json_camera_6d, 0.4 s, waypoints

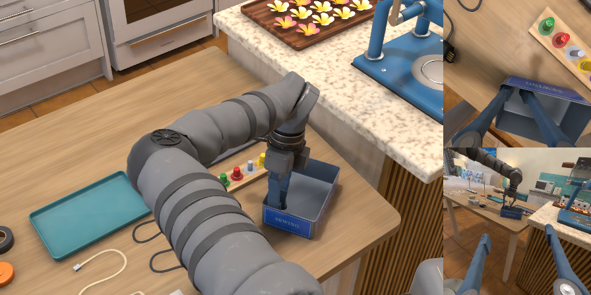R 553 116 1007, -87 -16 46, 36 -85 38, 124. L 110 119 1186, -6 82 58, 41 -51 76, 12. Camera 935, -2 -73 -69
{"right": {"position": [0.553, 0.116, 1.007], "rotation": [-0.327, -0.501, -0.801, 0.359, -0.850, 0.385], "gripper": 0.124}, "left": {"position": [0.110, 0.119, 1.186], "rotation": [-0.912, -0.277, 0.302, 0.406, -0.509, 0.759], "gripper": 0.012}}

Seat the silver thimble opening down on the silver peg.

{"right": {"position": [0.554, 0.116, 1.008], "rotation": [-0.327, -0.501, -0.801, 0.359, -0.850, 0.385], "gripper": 0.124}, "left": {"position": [0.124, 0.122, 1.180], "rotation": [-0.912, -0.278, 0.302, 0.407, -0.508, 0.759], "gripper": 0.012}}
